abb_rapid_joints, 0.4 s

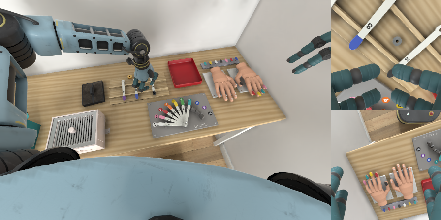R joints 3 132 11 108 -46 88 110, 385 -352 1163, 0 0 -100, 0 100 0, 112, tips 19 -66 131, 19 66 131, -19 66 131, -19 -66 131. L joints 102 33 -119 96 -80 67 28, 483 136 892, -1 -1 -100, 87 -49 0, 12, tips 19 14 109, 19 -14 109, -19 -14 109, -19 14 109. Torso joints 697. Base. Head 6 63. Camera 116 6 1377, 45 5 -89, 11 -99 0
T_ROB_R: MoveAbsJ [2.8,131.9,10.6,107.7,-46.2,88.4,110.0], vmax, fine, tool0;
T_ROB_R: g_MoveTo 111.7;
T_ROB_R: Set_thumb [18.6,-65.8,131.2];
T_ROB_R: Set_index [18.6,65.7,131.2];
T_ROB_R: Set_middle [-18.6,65.7,131.2];
T_ROB_R: Set_ring [-18.6,-65.7,131.2];
T_ROB_L: MoveAbsJ [102.5,33.1,-118.6,95.8,-80.5,67.4,28.4], vmax, fine, tool0;
T_ROB_L: g_MoveTo 12.4;
T_ROB_L: Set_thumb [18.5,14.4,108.7];
T_ROB_L: Set_index [18.6,-14.2,108.6];
T_ROB_L: Set_middle [-18.6,-14.1,108.8];
T_ROB_L: Set_ring [-18.6,14.3,109.4];
Set_torso [697.3];
Set_base [0.0,0.0,0.0];
Set_head [6.1,62.9];

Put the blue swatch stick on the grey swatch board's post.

T_ROB_L: MoveAbsJ [96.3,38.5,-118.1,85.1,-82.4,66.5,-27.6], vmax, fine, tool0;
T_ROB_L: g_MoveTo 12.3;
T_ROB_L: Set_thumb [18.5,14.4,108.6];
T_ROB_L: Set_index [18.6,-14.3,108.5];
T_ROB_L: Set_ring [-18.6,14.4,109.3];
